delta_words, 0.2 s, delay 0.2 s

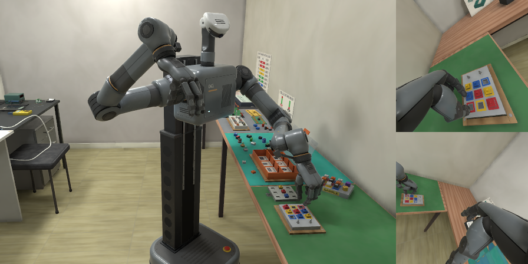R -34 210 806, 0 100 0, 74 0 -67, 96, tips 17 -13 122, 29 106 123, 6 107 125, -18 107 121. L 401 582 924, -2 99 10, -45 -10 89, 9, tips 17 -29 124, 25 -64 125, 6 -43 74, -13 -40 66. Base. Camera 644, 1 34 94, 100 -2 0

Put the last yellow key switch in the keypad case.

R away 1 L left 12 up 4 away 61 tipnear 3 cw 2 open 1t500500499i500500500m500500500r500500500 B500500500
